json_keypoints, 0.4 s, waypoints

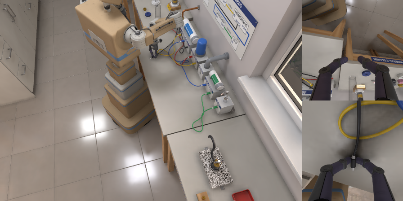R 250 -146 14, -7 3 -100, -11 -99 -2, 7, tips 0 -10 144, 0 14 145. L 317 244 125, 31 -4 -95, 25 97 4, 24, tips 0 21 146, 0 -19 146. Base. Camera -566 -1097 1328, 32 42 -85, 73 -69 -6
{"right": {"points": [258.3, -149.0, 133.7, 251.1, -132.2, 14.3, 248.1, -159.4, 13.8], "thumb": [0.0, -10.3, 144.2], "index": [0.0, 13.7, 144.7]}, "left": {"points": [278.9, 249.3, 238.6, 322.2, 265.3, 125.7, 311.2, 223.3, 123.9], "thumb": [0.0, 20.8, 145.7], "index": [0.0, -19.4, 146.2]}, "base": [0.0, 0.0, 0.000]}

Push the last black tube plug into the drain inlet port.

{"right": {"points": [258.7, -158.9, 144.5, 250.7, -146.7, 24.9, 248.2, -166.6, 24.8], "thumb": [0.0, 20.7, 124.2], "index": [0.0, -31.2, 111.9]}, "left": {"points": [279.2, 249.1, 238.6, 322.6, 265.3, 125.7, 311.4, 222.8, 123.8], "thumb": [0.0, 21.0, 145.8], "index": [0.0, -19.7, 146.3]}, "base": [0.2, -0.1, 0.000]}
